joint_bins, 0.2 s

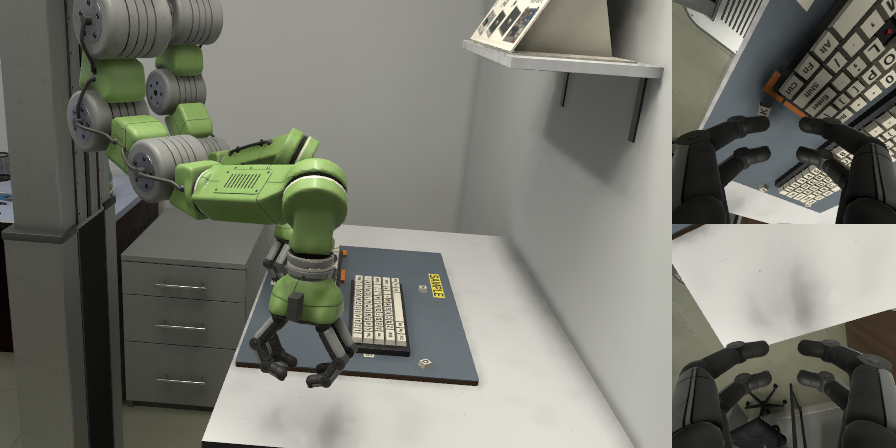R joints 39 -17 79 40 41 -125 21, 407 -475 95, -2 -5 -100, 96 -28 0, 28, tips 18 -22 131, 18 22 131, -18 22 131, -18 -22 131. L joints -42 -16 43 84 46 -127 -56, 372 -78 60, 10 -12 -99, 80 59 0, 28, tips 18 22 131, 18 -22 131, -18 -22 130, -18 22 131. Torso joints 804. Base. Camera 459 -1273 575, -2 95 -31, 100 5 7

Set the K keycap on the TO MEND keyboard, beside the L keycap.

128 128 128 128 128 128 128 55 128 128 128 128 128 128 128 128 128 128 128 128 120 134 123 125 133 130 96 56 128 128 128 128 128 128 128 128 128 128 128 128 128 128 128 128
